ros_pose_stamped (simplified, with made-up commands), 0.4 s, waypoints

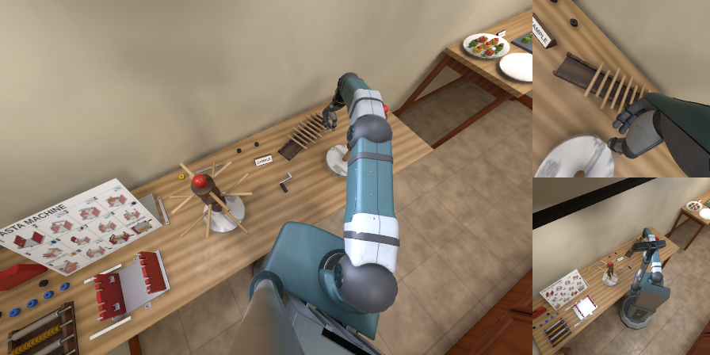R 694 187 1013, -27 -47 -84, 51 67 -54, 17, tips 16 31 124, 24 62 125, 6 63 125. Base. Camera -5 201 1737, 38 19 -90, 45 -89 0
pose: {position: {x: 0.6938, y: 0.1866, z: 1.0135}, orientation: {x: -0.297, y: -0.912, z: 0.278, w: 0.060}}
gripper: {position: 0.0166}
thumb: {thumb_x: 0.0155, thumb_y: 0.0308, thumb_z: 0.1242}
index: {index_x: 0.0237, index_y: 0.0622, index_z: 0.1254}
middle: {middle_x: 0.0064, middle_y: 0.0625, middle_z: 0.1252}
base: {forward: 0.0000, left: 0.0000, turn_left: 0.000}

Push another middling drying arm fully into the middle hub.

pose: {position: {x: 0.6775, y: 0.2187, z: 0.9918}, orientation: {x: -0.063, y: -0.950, z: 0.306, w: -0.005}}
gripper: {position: 0.0165}
thumb: {thumb_x: 0.0157, thumb_y: 0.0305, thumb_z: 0.1243}
index: {index_x: 0.0236, index_y: 0.0620, index_z: 0.1254}
middle: {middle_x: 0.0068, middle_y: 0.0623, middle_z: 0.1251}
